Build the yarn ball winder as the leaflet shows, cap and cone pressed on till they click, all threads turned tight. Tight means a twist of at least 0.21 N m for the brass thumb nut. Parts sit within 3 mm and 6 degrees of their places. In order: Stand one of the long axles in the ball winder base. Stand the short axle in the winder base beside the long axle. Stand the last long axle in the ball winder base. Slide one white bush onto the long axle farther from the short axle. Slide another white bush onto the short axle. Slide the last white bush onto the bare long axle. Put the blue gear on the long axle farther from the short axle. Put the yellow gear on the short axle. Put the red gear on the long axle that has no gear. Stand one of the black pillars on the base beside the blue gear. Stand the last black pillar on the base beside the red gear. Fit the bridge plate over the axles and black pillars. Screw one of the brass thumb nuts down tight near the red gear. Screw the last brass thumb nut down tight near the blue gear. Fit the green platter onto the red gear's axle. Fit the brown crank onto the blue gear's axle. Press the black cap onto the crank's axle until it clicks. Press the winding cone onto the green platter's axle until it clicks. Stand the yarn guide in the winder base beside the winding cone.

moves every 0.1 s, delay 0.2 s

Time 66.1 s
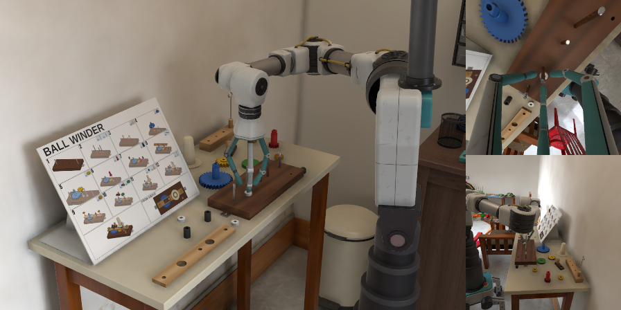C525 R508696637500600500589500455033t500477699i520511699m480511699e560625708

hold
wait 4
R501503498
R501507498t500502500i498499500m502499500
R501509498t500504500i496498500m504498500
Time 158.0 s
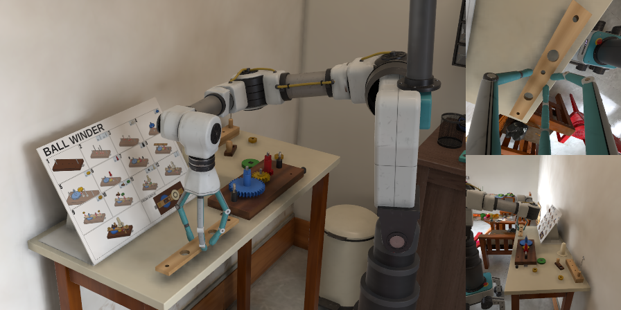C525 R481698574500600499583500444036t500467699i515515697m486515697e511631660

R552477552
R552479558
R550479561501499499500
R544479566
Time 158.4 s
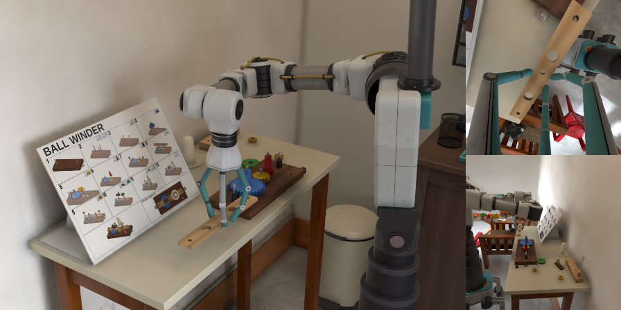C525 R496689589499600499583500444036t500467699i515515697m486515697e521628677

R537479569
R529479572
R521479574e575483553
R516481572e576482546
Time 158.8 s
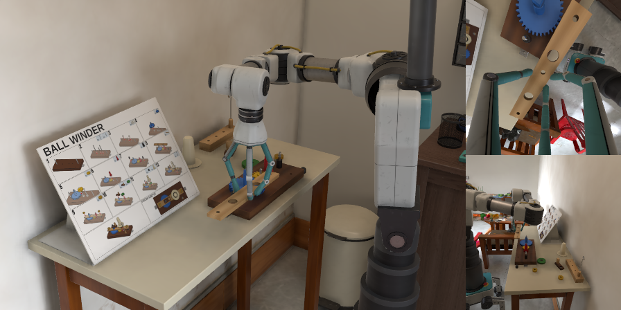C525 R510683612499600500583500445036t500467699i515515697m486515697e540624697

R512482568
R510487560
R508492552
R506499542
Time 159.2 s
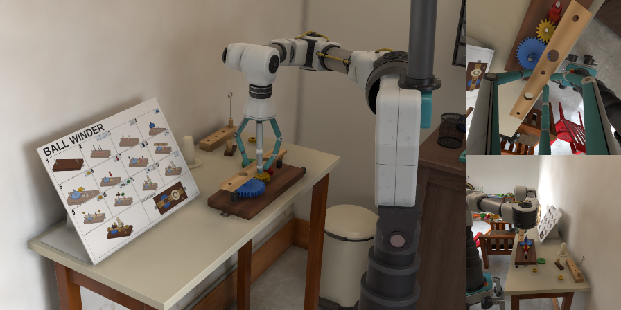C525 R515677636500600500583500445036t500467699i515515697m486515697e564619711

R505504532
R503507520
R502508510
hold
